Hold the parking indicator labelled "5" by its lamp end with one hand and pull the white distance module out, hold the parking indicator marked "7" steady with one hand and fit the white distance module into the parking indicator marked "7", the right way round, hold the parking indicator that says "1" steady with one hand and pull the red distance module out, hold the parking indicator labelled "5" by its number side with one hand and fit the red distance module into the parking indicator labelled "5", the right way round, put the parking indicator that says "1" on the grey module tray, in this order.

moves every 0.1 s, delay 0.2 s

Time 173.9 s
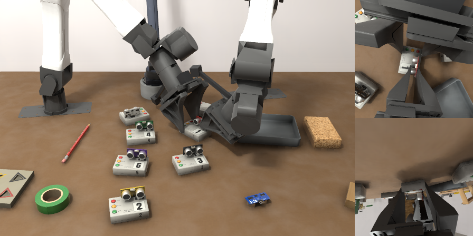C530 R506622444551573453573492567049 L514616440465587536570499571013

R480520507503498510500 L496491501500499503500
R465531512506497517500 L496483500499498504500
R454538516508496522500 L496479500500498505500
R444544520509496527500 L495476500500497506500
R435550522511495531500 L493473501
R426556525512495535500 L492470502501497507500
R422560528514494537500 L491467502501496508500
R418564531515493538500 L489463503502496509500
R416567534516493539500 L489461503502496510500
R413570535516492540500 L488459504503495511500
R413571536517492540500 L487459504
R413572535 L488463503
R415571535 L492475501502496507500
R415571535 L495482500501497505500
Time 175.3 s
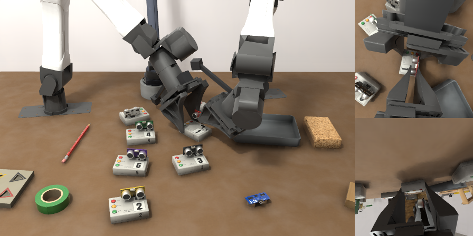C530 R505623445550573454573493568049 L513611441461585536569501572013

L496486499
hold
hold
hold
R427561530515494533500
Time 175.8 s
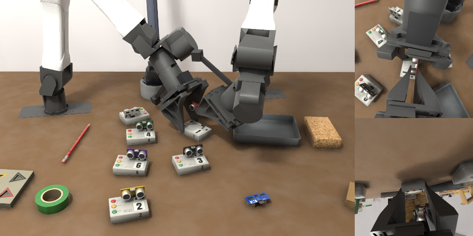C530 R505623445550573454573494569049 L512607442457582538568501573013

R440550524512495527500
R454540519509496521500
R467530514507497516500
R478521509504498511500
R488512504502499506500
R490510504501499506500
hold
R489511504
R489511504
R489511504502499506511
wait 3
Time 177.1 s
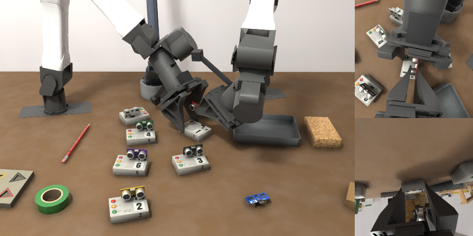C530 R507621444552571453573492568054 L512607442457582538568502573013

L499489497
L508493494500500501500
R494505504501499503500 L518495491501502499500
R498489503501500501500 L527493495499501498500
R502472504501501498500 L534492502498499497500
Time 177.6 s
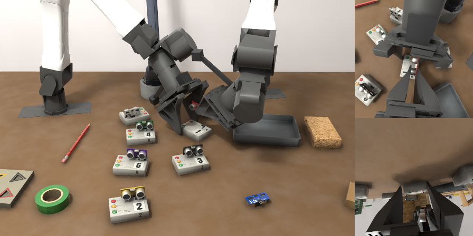C530 R505622444550573453573493568060 L512607442457582538568501573013

R504462510505502496500 L542495516497497496500
R508456516510503493515 L547494529495494496500
R515458521518508490500 L549492541493492496500
R519468524527513490500 L548492546492491496500
R520476527535518492500 L541497547492491495500
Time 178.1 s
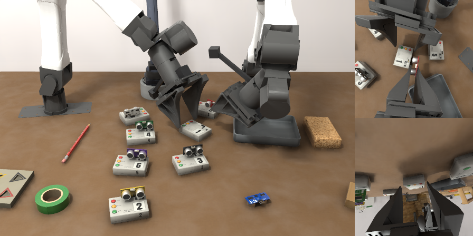C530 R506616446551573455574490567071 L523605444456583535564501577013

R520479528542522494500 L534503546494492495500
R520482528546525496500 L525508542496493496500
R518487528548528500500 L517509535497494496500
R512493529549529504500 L510508524497496497500
R507497529548530508500
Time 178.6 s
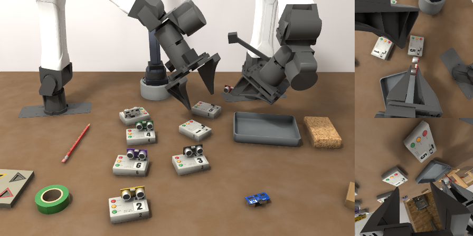C530 R515604452554579471581461544075 L536603461455586524552503585013

R503500527547531512500
R501502525546532515500 L503505501
R500505522545532517500
R498507520543532519500 L503504501499500499500
R496511517541532521500
